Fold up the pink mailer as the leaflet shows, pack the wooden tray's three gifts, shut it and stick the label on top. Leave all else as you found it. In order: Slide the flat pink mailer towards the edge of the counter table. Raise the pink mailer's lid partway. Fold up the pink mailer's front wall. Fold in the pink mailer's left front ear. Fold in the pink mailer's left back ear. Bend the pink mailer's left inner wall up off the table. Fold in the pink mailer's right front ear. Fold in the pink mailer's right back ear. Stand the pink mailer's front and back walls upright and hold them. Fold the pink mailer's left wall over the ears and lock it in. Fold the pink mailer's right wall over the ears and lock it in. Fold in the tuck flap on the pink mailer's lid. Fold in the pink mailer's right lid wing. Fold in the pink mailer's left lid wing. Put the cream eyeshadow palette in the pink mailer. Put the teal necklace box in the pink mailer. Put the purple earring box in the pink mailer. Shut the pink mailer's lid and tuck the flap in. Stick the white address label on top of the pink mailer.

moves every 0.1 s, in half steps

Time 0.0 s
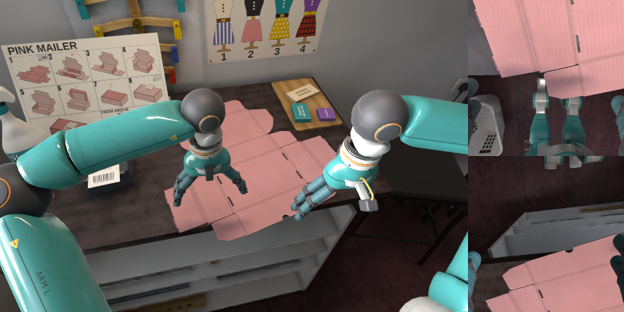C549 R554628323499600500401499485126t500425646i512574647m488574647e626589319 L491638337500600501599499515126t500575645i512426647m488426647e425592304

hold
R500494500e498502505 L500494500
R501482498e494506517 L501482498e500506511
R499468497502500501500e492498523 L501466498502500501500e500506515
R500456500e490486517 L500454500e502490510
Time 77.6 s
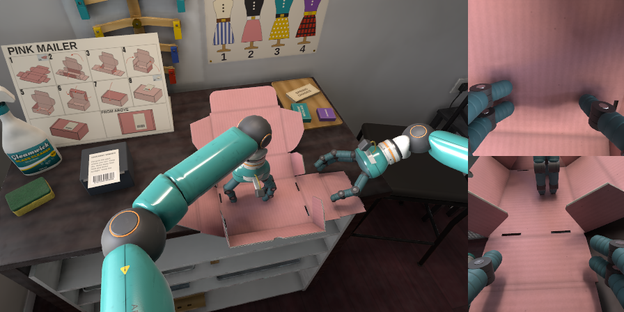C549 R568657361417553486483500599097t500442646i512555647m488556648e656610309 L515665353501600501402501482065t500542645i512459647m488460646e466609296

Rt500472496i500525498m500528496 Lm500500501
Rt500476492i500529490m500528490
Rt500477486i500529485m500528485
Rt500478484i500527484m500526484 Lm500499500
Rt500483486i500518488
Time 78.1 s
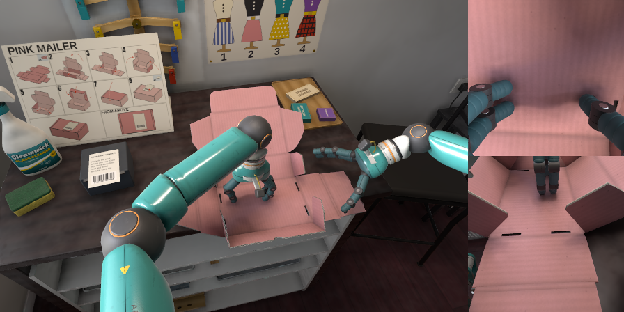C549 R568657361417553486483500599126t500405632i512597633m488597633e656610309 L514665353501600501402501482065t500542645i512459647m488460647e466609296

R500504504
R486522522498502499500t500495495e481532509 Lt500497501i500498501
R469544545497504501500
R458544540497504501500
R453524522500500500500
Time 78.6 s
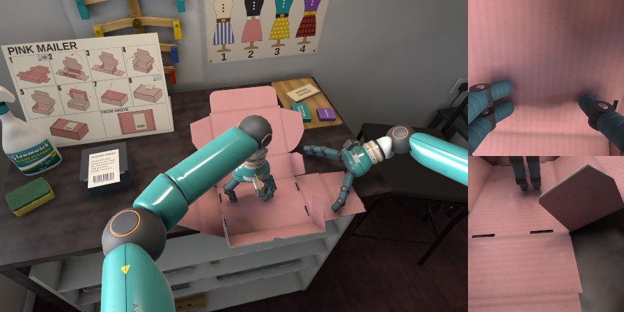C549 R561664368416553486485501599126t500398626i512602629m488602629e649618313 L514665353501600501402501482065t500541646i512459646m488460646e466609296

R452510505501496498500
R455506493500490500500
R467504481500480500500 Lm500499501
R481502469500472500500
R492504459502474501500 Lt500498500i500499501
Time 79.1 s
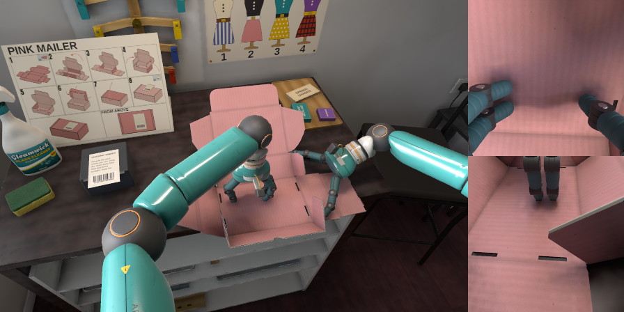C549 R552665362419553473468500595126t500398626i512603628m488603629e640620317 L514665353500600501402501482065t500541646i512459646m488460646e466609296

R499506453504480502500
R501506454504490500500e529494489
R497506459504498500500e534490487 Lm500498501
R487506470502512501500
R476506485499524502500i500498502
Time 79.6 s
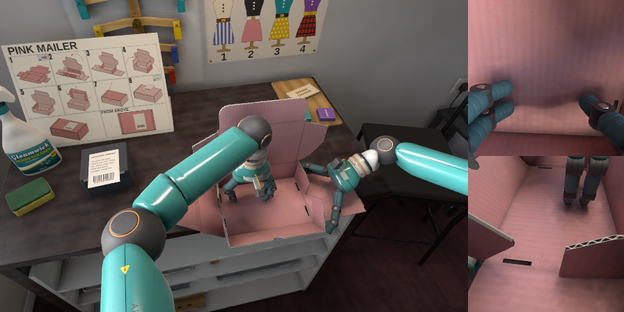C549 R551665352418553477470496595126t500398626i512604627m488603629e648619313 L515665353501600501402501482065t500542645i512459646m488460647e466609296

R475500502496526500500
R478494514490520498500i500497502
R484492515492512499500i500496503 Lm500497501
Lt500497501
hold
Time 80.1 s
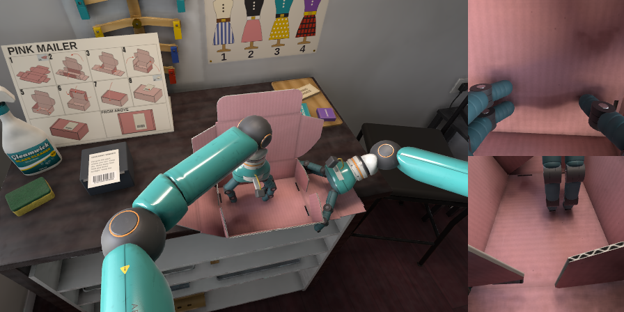C549 R548664354416553485483500599126t500398625i512601629m488603629e650618312 L515665353501600501402501482065t500542646i512459647m488460647e466609296

hold
Rm500492504 Li500499501
Rm500486508 Lt500497500m500497501
hold
Rm500488508 Lm500496501
Rt500502501i500498501m500494504
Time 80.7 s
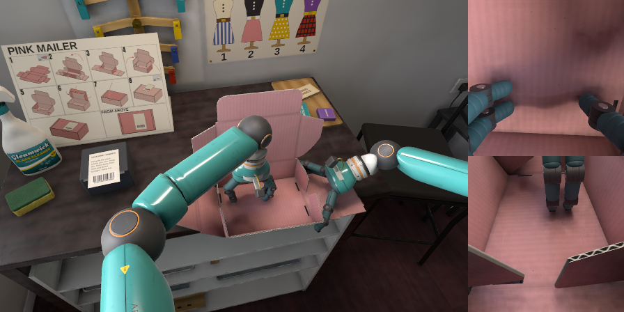C549 R548664354416553485483500598126t500398625i512601629m488588638e650618312 L514665353501600501402501482065t500542645i512459647m488460647e466609296

Rt500510507i500492506m500494503
Rt500518512i500486510m500489505
Rt500522514i500483511m500484506
Rm500485506 Li500500501
Rt500516508i500484508m500482507
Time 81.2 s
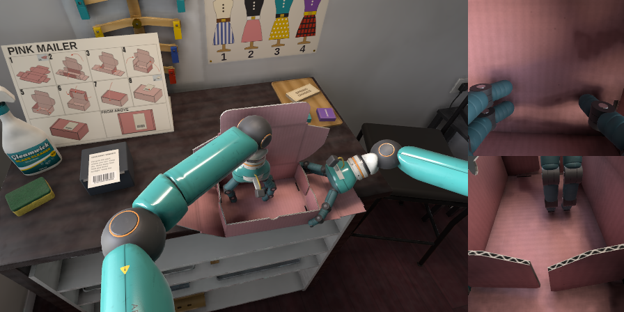C549 R548664354416552486483500599126t500415637i512588638m488580641e650617312 L514665353501600501402501482065t500542645i512459647m488460647e466609296

Rt500516508i500484506m500478508
Rm500477508 Lm500495500
Rt500517508i500487505m500474509
Rt500520509i500487506m500471510
hold
Ri500489505m500470509
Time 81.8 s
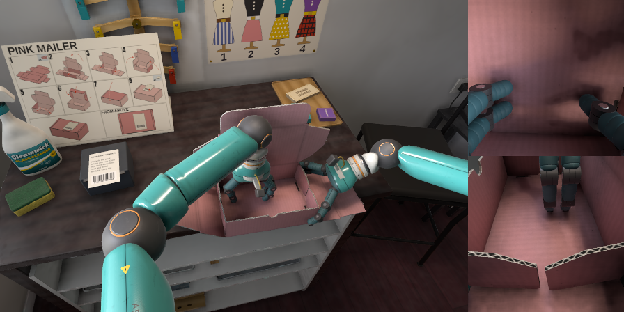C549 R548664355416553486483500599126t500415638i512581641m488578643e650617312 L515665353501600501402501482066t500542645i512459646m488458646e466609296

Rt500519509m500469509 Lm500497501
R490506498498498499500 Lm500498501
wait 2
Rt500519508i500491504m500468508
Lm500499501
hold
Rm500467509
hold
Lt500496501m500499501
Rt500518508i500492504m500465509 Lm500500501
R491506496 L498528499t500494500i500505500m500505500
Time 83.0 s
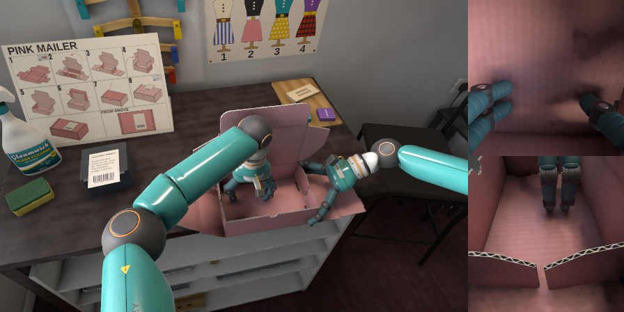C549 R549664355416553486483500599126t500414638i512581641m488578644e650617312 L515665353501600501402501482066t500542646i512460647m488459647e466609296

R493506497 L498522499
R495506496 L496508498t500495500
R497506497t500517508m500464509 L495482496i500505500m500505500
L497450492t500495500i500505500m500505500
L500422489t500496500m500505500
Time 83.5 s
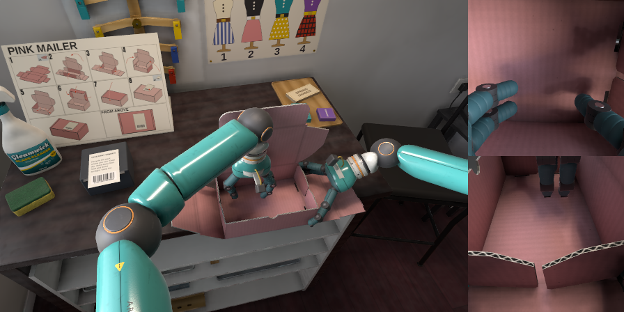C549 R548664355416553485483500598126t500412637i512579642m488576645e650617312 L514657352500600501402500482055t500537646i512465646m488464647e465607296

R501508498t500516507i500495502m500468508 L497416488t500491498i500506499m500506499
Rt500515507i500498501m500470507 L484414486502500501500t500498500i500501500m500502500e482448492
Rt500514507i500499501m500472508 L470420484507500503500m500501500
Rt500514507m500469508 L454426481512500503500
L438440483513500501500
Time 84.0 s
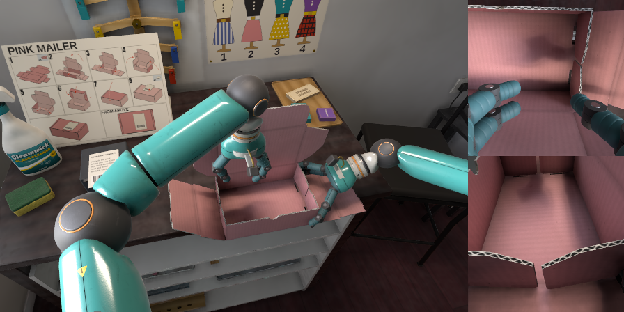C549 R548664354416553485482499598126t500412637i512580642m488576645e650617312 L506634348499600508402500482049t500534646i512467646m488467646e457594293

Rt500516507i500496501m500467507 L417462489513500501500
Rt500518508i500495502m500465507 L404482494512500503500
Ri500495502 L399492496510500502500
L408496500510500502500
R501508498 L430498510508500501500
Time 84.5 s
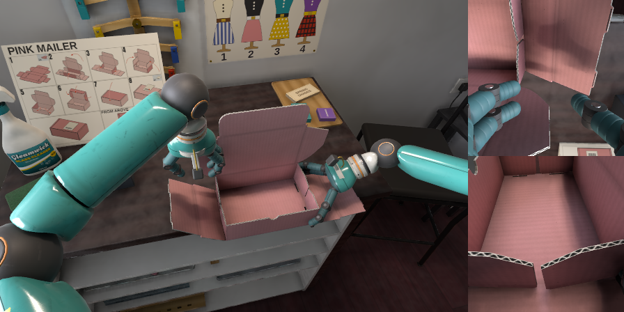C549 R548664355416553486483499598126t500412636i512579642m488575645e650617312 L481629346497598520402500482050t500534646i512467646m488467646e439592280

Ri500498501 L455500521505500502500
L476502533504500502500
L489504539504500502500
L495506540e518496515
L495504526
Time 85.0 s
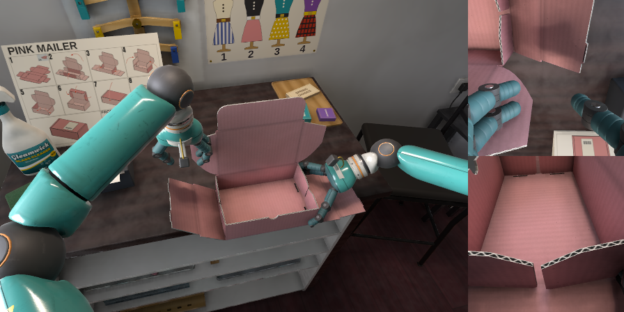C549 R548664355416553486483500599126t500412636i512579642m488575645e650617312 L476629355496597522402500482050t500534646i512467646m488467646e439592281

L492502494496500498500
Rt500517508i500499500 L487504461489500495500
L481506436484500491500
L472506430485500484500
L460510438487502475500
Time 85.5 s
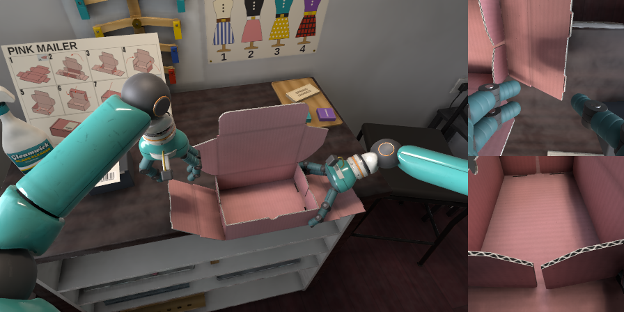C549 R548664355416553486483499598126t500412636i512579641m488575645e650617312 L470630342505599513402508483050t500534646i512467646m488467646e433593274

Rt500518509i500498501m500464507 L451516447489502466500
L450520455492502465500
L452528461493502466500
Rt500517508i500500501m500469507 L458548472498502466500
Rt500511506i500504498m500478506 L464566483501500468500e472536450
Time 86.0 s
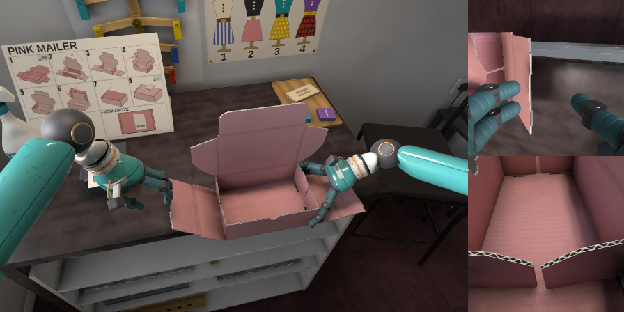C549 R548664355416553486483499598126t500411636i512580642m488575645e650617312 L459639331537593508409538484050t500534646i512467646m488467646e420600257

Rt500510505i500505498m500481506 L467578490503500469500e480540458
Rt500516508i500499501m500473507 L472576494502498470500e488542468
Rt500515507i500485506m500476506 L482562496498490475500
Rt500516508i500483507m500474507 L495542496490482482500
Rt500515507 L507524494484476486500
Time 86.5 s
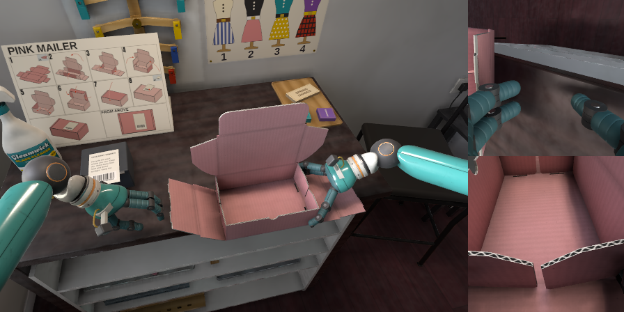C549 R548664355416553486483499598126t500412636i512577643m488575645e650617312 L454655329557582510422557474050t500534646i512467646m488467646e417610249

Rt500513507i500490504m500477507 L513512495481474489500
Rt500509505i500496502m500484505 L513508495480472491500
Rt500506504i500500501m500490504 L513508495479472493500
Rt500504503i500503499m500495502 L511508494479472493500
Ri500501500m500495502 L513508495480472491500
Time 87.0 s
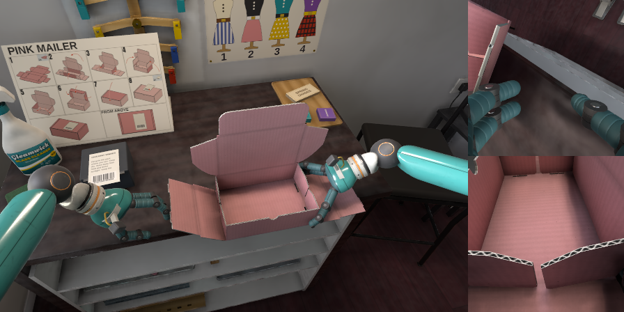C549 R548664354416553485483500598126t500410636i512581642m488577645e650617312 L458657328561579510438555444050t500534646i512467646m488467646e416611248

Rt500509505i500492503m500488504 L513508495481472489500
Rt500518508i500481506m500479506 L511506496484476493500
Rt500519509i500480507m500478507 L505504498491488496500
Rt500522510i500478507m500474507
Rt500519510i500481508m500477508 L500502500500500500500
Rt500514508i500488506m500484506
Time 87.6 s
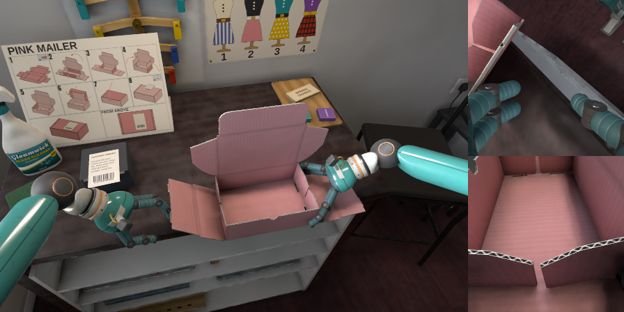C549 R548664355416553485483500598126t500411636i512576643m488576645e650617312 L460658327563577511449552431050t500534646i512467646m488467646e416611246

Rt500510506i500496503m500490504 L497498501504504502500
Rt500510506i500498502m500492504 L491496500511516505500
Rt500511507i500494503m500489504 L485492500518524508500
Rt500513507i500490504m500486505 L483492499520528509500
Rt500512507i500488505m500488505 L483494499519528511500e498490499
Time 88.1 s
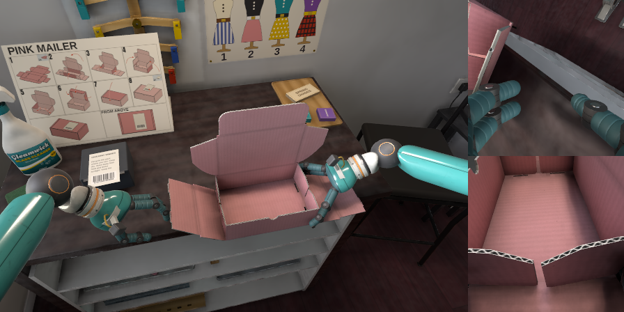C549 R549664355416553485483500598126t500410637i512580643m488577645e650617312 L457656327561579511437556446050t500534646i512467646m488467646e416611246

Rt500511506i500491504m500490504 L485492500521528512500e498488499
Rt500510506i500494503 L485492500522528510500e499492497
Ri500495503m500491504 L484492502520528509500
Rt500509505i500495502m500491503 L488486501517524512500
Ri500495502m500492503 L499464502512520517500
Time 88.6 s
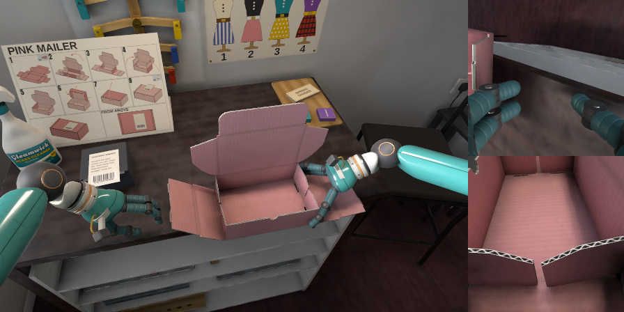C549 R549664354416553485483500598126t500410637i512581643m488578645e650617312 L453654327555583511421556476050t500534646i512467646m488467646e415608246

Rt500508505i500496502m500493503 L512442503504514524500
Rt500508505i500496502m500491503 L524420506498506530500
Rt500510506i500492504m500488505 L536412512496500533500
Ri500490505m500490504 L550422520498498534500
Ri500491504 L565442532501498531500
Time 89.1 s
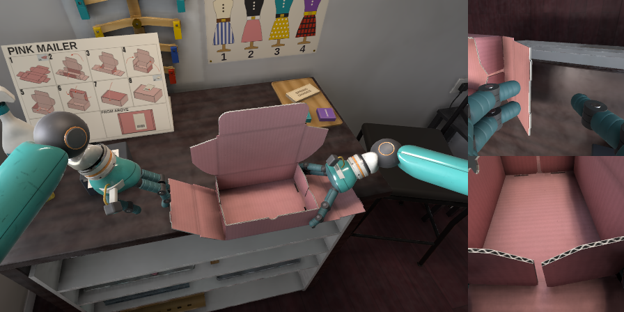C549 R549664354416553485482500598126t500410637i512581642m488578645e650617312 L459635328534594509408535481050t500534646i512467646m488467646e420598256

Rt500509505i500493503m500492503 L577460544505498528500
Ri500495502 L587472550509498528500
Rt500508505m500493503 L591474552512498527500e565470580
Rt500509505m500491503 L586474552513498525500
Rt500510506i500492504m500490504 L575478554512498523500
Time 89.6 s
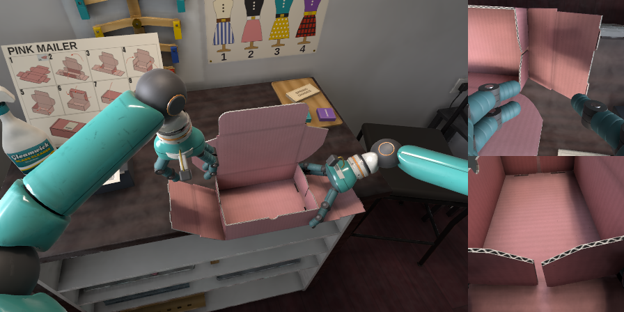C549 R549664354416553485482500598126t500410637i512581642m488578645e650617312 L483625342504598517402508480050t500534646i512467646m488467646e436590277

L556484556511498518500
Ri500491504m500490504 L523494556513498510500
Rm500491504 L497502556513500506500
Rt500509505i500493503m500492503 L487504558513502501500
Ri500494503m500493503 L488502556513500501500
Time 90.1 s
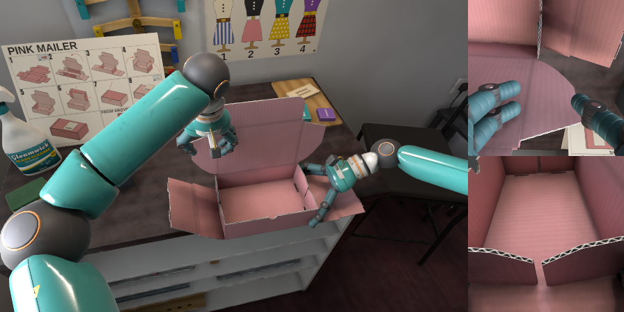C549 R548664354416553485483501599126t500410637i512581642m488578645e650617312 L489623358494596528402500480050t500534646i512467646m488467646e447588286

Ri500494503m500493503 L488502550512500503500
Ri500491504m500492503 L492502527
L494502484496500498500
L492502446488500497500
L491502419482500496500e462494472
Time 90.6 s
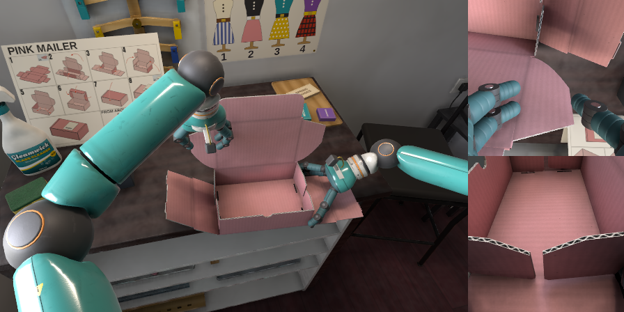C549 R548664354416553485483501599126t500412638i512581642m488577645e650617312 L487623359494596528402500480050t500534646i512467646m488467646e446589286

Rm500493503 L482504408477500492500
L461514416479500484500
Ri500496502 L438524428483502475500
Rm500494503 L422530440487502470500
Ri500497502m500495502 L417534447488502468500
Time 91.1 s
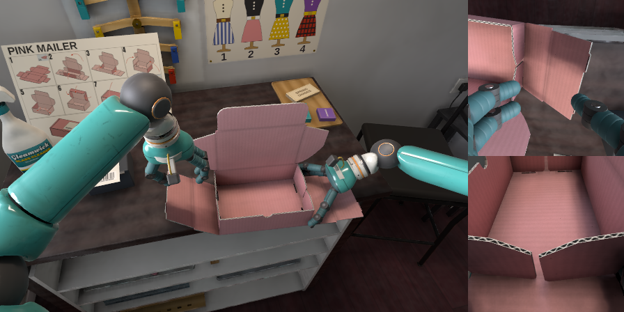C549 R548664354416553485483500599126t500412638i512579643m488577645e650617312 L474627337511599513403514481050t500534646i512467646m488467646e429593270

Ri500498502m500496502 L419538450489502466500
Rt500506503i500498501 L425546457493502468500
Rt500505503i500498501 L441562471499502469500e463528433
Ri500498501m500496502 L458576485503502469500
Ri500499501 L468582492505500469500
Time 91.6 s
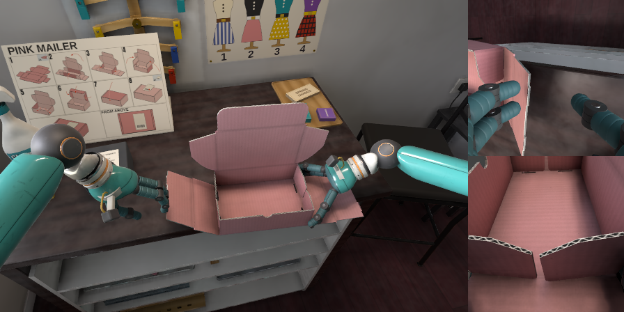C549 R548664354416553485483501598126t500413638i512581643m488578645e650617312 L457642327541591509411542482050t500534646i512467646m488467646e417602251

R499504502 L474576495502496470500
L483556494496488476500
Rt500504503i500498501 L497534497490482482500
L508520497484476486500
L513512495482474487500
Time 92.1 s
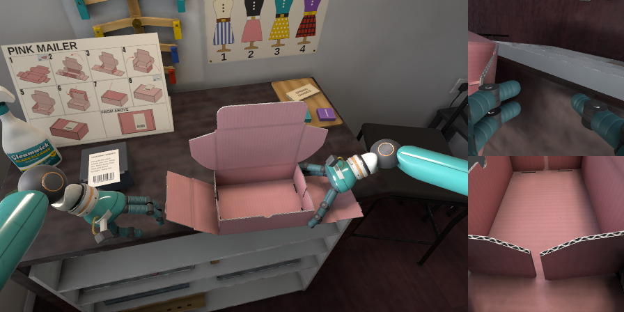C549 R548664354416553485483501598126t500412638i512582642m488578645e650617312 L455655326558581511425558468050t500534646i512467646m488467646e415610245

Rt500505502 L513510495480474486500
L511510494479472488500
L513508495481472489500
L513508495482472487500e496496489
L513510495480472486500
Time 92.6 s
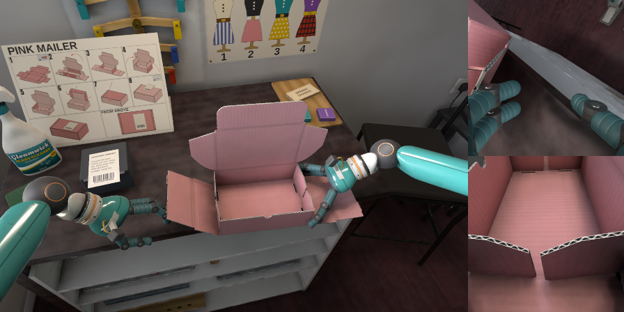C549 R548664354416553485483501598126t500412638i512582642m488578645e650617312 L458658325564575513445558440050t500534646i512467646m488467646e414611243

L511506496483478490500
hold
L502500501498498499500
hold
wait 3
L501500498
